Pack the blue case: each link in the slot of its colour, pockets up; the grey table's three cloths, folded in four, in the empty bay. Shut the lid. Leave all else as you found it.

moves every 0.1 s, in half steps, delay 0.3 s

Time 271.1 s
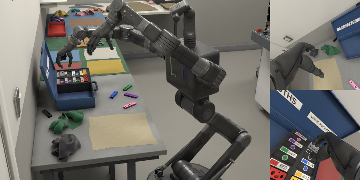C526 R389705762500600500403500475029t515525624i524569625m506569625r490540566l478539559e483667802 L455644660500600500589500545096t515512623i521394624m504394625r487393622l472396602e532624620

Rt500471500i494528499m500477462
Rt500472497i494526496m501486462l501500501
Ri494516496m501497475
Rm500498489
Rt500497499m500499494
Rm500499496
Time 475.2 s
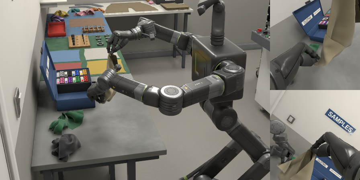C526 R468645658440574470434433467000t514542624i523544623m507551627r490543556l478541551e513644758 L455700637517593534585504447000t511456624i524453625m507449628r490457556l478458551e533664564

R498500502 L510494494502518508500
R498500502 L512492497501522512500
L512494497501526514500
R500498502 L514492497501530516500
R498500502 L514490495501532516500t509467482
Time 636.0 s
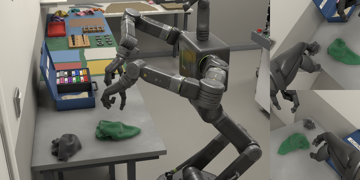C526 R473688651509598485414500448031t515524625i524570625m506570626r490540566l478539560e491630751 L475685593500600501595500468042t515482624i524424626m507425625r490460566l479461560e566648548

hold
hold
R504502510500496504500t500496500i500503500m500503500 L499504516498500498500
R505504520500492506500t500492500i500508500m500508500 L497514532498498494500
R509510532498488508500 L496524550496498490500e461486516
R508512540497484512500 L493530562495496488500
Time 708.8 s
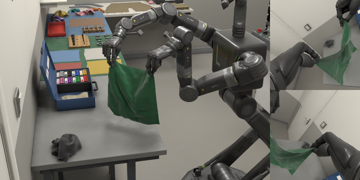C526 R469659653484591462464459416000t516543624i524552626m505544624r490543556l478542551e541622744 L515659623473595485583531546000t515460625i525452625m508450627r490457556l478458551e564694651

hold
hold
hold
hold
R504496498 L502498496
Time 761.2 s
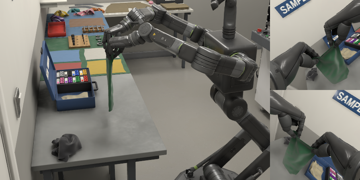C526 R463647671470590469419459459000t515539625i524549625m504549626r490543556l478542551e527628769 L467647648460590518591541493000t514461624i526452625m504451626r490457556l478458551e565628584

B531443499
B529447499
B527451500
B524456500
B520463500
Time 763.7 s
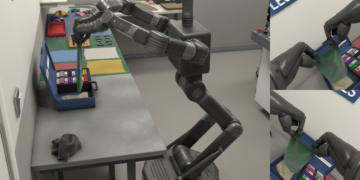C526 R420647722470590469418459459000t515539625i524549625m504549626r490543556l478542551e484628820 L424647699460590518591541493000t514461624i526452625m504451626r490457556l478458551e523628635

hold
hold
hold
hold
hold
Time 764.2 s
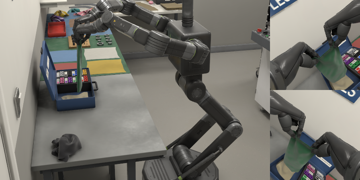C526 R420647722470590469418459459000t515539625i524549625m504549626r490543556l478542551e484628820 L424647699460590518591541493000t514461624i526452625m504451626r490457556l478458551e523628635

hold
hold
hold
hold
hold
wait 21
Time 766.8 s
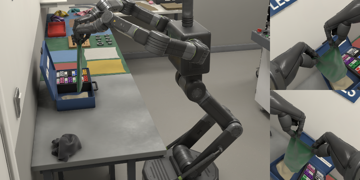C526 R420647722470590469418459459000t515539625i524549625m504549626r490543556l478542551e484628820 L424647699460590518591541493000t514461624i526452625m504451626r490457556l478458551e523628635

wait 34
R496498500 L496500500
R486500499500500502500 L486502499500500502500
R472504499500500504500 L472504497500500504500
R462508498498500506500 L462506494500500506500
R456510496498500508500 L458508494498500508500
R456508496498500508500 L458508496498500508500
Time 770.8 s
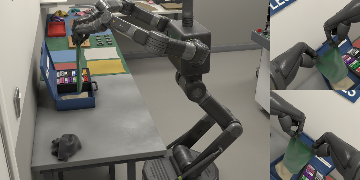C526 R418647722469590469419458459000t515539625i524549625m504549626r490543556l478542551e484628819 L422648699460590518591542493000t514461624i526452625m504451626r490457556l478458551e522628636

R458508496498500508500 L458508494498500508500
R460510496498500508500 L458510494500500506500
R460514496500500508500e491512480 L460514494500500506500e481512519
R460516496500500506500 L460516494500500508500
R462520496500500506500 L462520494500500508500
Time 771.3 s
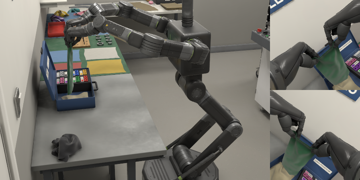C526 R406650721465588467421453460000t515539625i524549625m504549626r490543556l478542551e481632815 L411650698455588516588547493000t514461624i526452625m504451626r490457556l478458551e517632640

R462524494498500508500 L464522492498500508500
R464524494498500508500 L464524492498500508500
R466524496498500508500 L466524492500500508500
R476516497 L476518495500500506500
R486510499500500504500 L486510497
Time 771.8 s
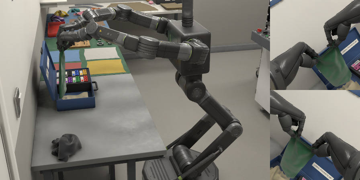C526 R396655719460585466424449460000t515539625i524549625m504549626r490543556l478542551e479637810 L400656696450585515585551492000t514461624i526452625m504451626r490457556l478458551e512636644

R496500500
hold
hold
hold
L502498498
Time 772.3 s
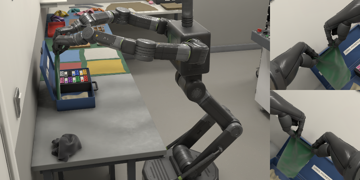C526 R391659718457584466426446460000t515539625i524549625m504549626r490543556l478542551e477640807 L395660695448584515584554492000t514461624i526452625m504451626r490457556l478458551e509640646

hold
hold
hold
hold
hold
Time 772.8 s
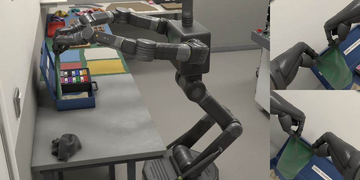C526 R391659718457584466426446460000t515539625i524549625m504549626r490543556l478542551e477640807 L395659695448584515584554492000t514461624i526452625m504451626r490457556l478458551e509640646

hold
R502498502
hold
hold
hold
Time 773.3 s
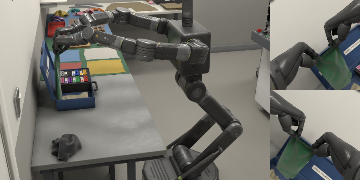C526 R391659718457584466426446460000t515539625i524549625m504549626r490543556l478542551e477640807 L395659695448584515584554492000t514461624i526452625m504451626r490457556l478458551e509640646

hold
hold
hold
hold
hold
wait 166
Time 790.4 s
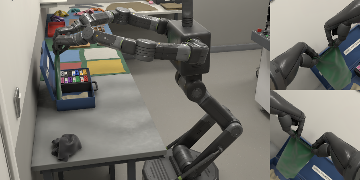C526 R391659718457584466426446460000t515539625i524549625m504549626r490543556l478542551e477641807 L395659695447584515584554492000t514461624i526452625m504451626r490457556l478458551e509640646

hold
hold
hold
hold
hold
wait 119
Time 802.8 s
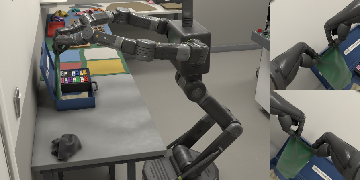C526 R391659718457584466426446460000t515539625i524549625m504549626r490543556l478542551e477641807 L395659695447584515584554492000t514461624i526452625m504451626r490457556l478458551e509640646

hold
hold
hold
hold
hold
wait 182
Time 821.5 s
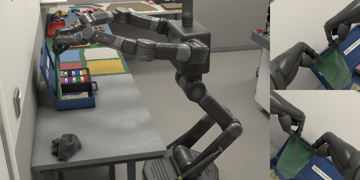C526 R391659718457584466426446460000t515539625i524549625m504549626r490543556l478542551e477641807 L395659695447584515584554492000t514461624i526452625m504451626r490457556l478458551e509640646

hold
hold
hold
hold
hold
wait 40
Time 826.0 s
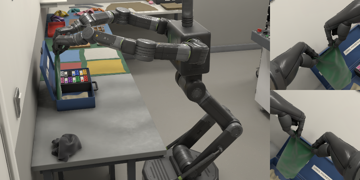C526 R391659718457584466426446460000t515539625i524549625m504549626r490543556l478542551e477641807 L395659695447584515584554492000t514461624i526452625m504451626r490457556l478458551e509640646

hold
hold
hold
hold
hold
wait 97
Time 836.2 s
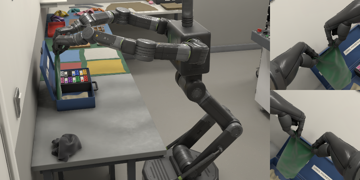C526 R391659718457584466426446460000t514539625i524549625m504549626r490543556l478542551e477641807 L395659695447584515584554492000t514461624i526452625m504451626r490457556l478458551e509640646

hold
hold
hold
hold
hold
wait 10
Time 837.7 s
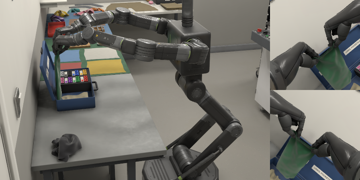C526 R391659718457584466426446460000t514539625i524549625m504549626r490543556l478542551e477641807 L395659695447584515584554492000t514461624i526452625m504451626r490457556l478458551e509640646

hold
hold
hold
hold
hold
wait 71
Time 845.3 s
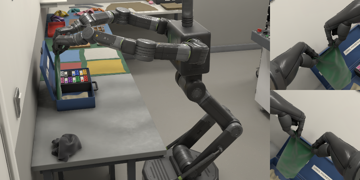C526 R391659718457584466426446460000t514539625i524549625m504548626r490543556l478542551e477641807 L395659695447584515584554492000t514461624i526452625m504451626r490457556l478458551e509640646

hold
hold
hold
hold
hold
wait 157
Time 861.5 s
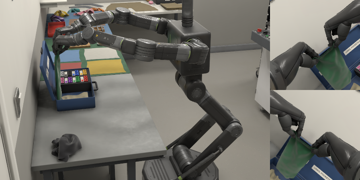C526 R391659718457584466426446460000t514539625i524549625m504548626r490543556l478542551e477641807 L395659695447584515584554492000t514461624i526452625m504451626r490457556l478458551e509640646

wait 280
R504500502 L506500500
R514508503 L514508503
R524520505500500496500 L524520503500500496500
R534528508500500494500 L534528504500500494500
R542530508502500492500e505502524 L542532506502500492500e511504478
R548530510502500490500e507500526 L548532508502500490500e513502477
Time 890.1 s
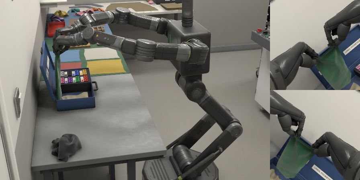C526 R391659718457584466426446460000t514539625i524549625m504548626r490543556l478542551e477641807 L396660695447584515584554492000t514461624i526452625m504451626r490457556l478458551e510640646

R550528510502500490500e507500526 L550530508500500490500e515502477
R550528510502500490500 L552528508500500490500e515500479
R552528510503500488500 L552528508503500488500e513502481
R552526510503500488500 L550526508503502488500
R552526508503500488500 L552528508503502488500
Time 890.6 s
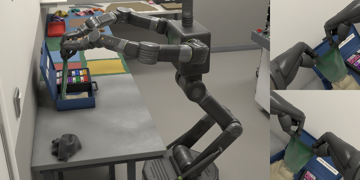C526 R401667720463587467422452460000t514539625i524549625m504548626r490543556l478542551e478642814 L406668697453587516587549493000t514461624i526452625m504451626r490457556l478458551e513641640

R550528508503500488500 L552528508503500488500
R550528510503500488500 L550528508501500488500
R548530510503500488500 L548530508501500488500
R548532510503500488500 L548532508501500488500
R548532508500500490500 L546532506502500490500e511506486
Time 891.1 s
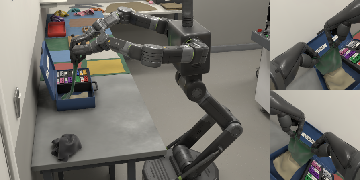C526 R414675722471591469418460459000t514539625i524549625m504549626r490543556l478542551e480643820 L419676699461590519591540494000t514461624i526452625m504451626r490457556l478458551e517643634

R546534508500498490500e505506516 L546534506502502490500e509506486
R544536508502500490500 L546536508502502490500e508506490
R544536508502500490500 L544538508500500490500
R542540508502500492500 L542540506500500492500
R540540508502500494500 L540540506500500492500
